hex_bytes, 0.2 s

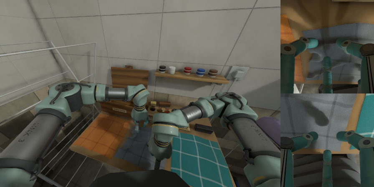R 79 489 195, 0 100 -1, 69 -1 -73, 40, tips 0 -28 146, 24 14 147, -24 14 147. L -3 483 369, 0 100 0, 97 0 23, 41, tips 0 28 147, 25 -14 147, -25 -14 147. Base. Head -3 33. Camera 532, 0 55 83, 100 0 0

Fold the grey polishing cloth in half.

7FA7FC829800800800B6D8008008008008008008008008008107FA82F8007FF877C478007D07F47D08207F48368207F4800800800800800
